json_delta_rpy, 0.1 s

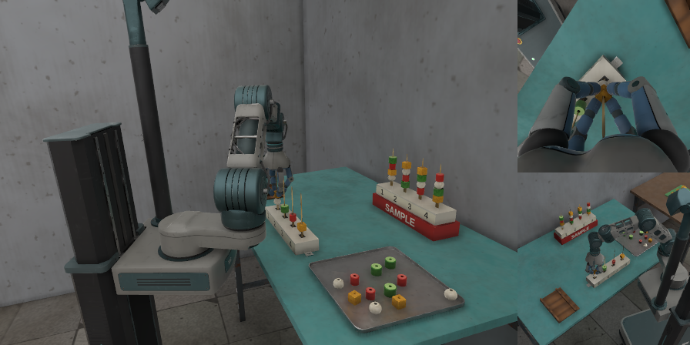R 288 421 113, 0 0 -100, 94 35 0, 21, tips 0 -21 157, 21 0 157, 0 19 157, -19 0 157. Base. Camera 354 -828 574, -10 95 -29, 99 9 -6

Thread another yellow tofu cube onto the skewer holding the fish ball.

{"arm": {"position": {"x": 0.0, "y": 0.0, "z": -0.8}, "grip": 0.20, "thumb": {"thumb_x": 0.0, "thumb_y": -2.5, "thumb_z": 0.2}, "index": {"index_x": 2.9, "index_y": 0.0, "index_z": 0.2}, "middle": {"middle_x": 0.0, "middle_y": 3.6, "middle_z": 0.3}, "ring": {"ring_x": -3.6, "ring_y": 0.0, "ring_z": 0.3}}}
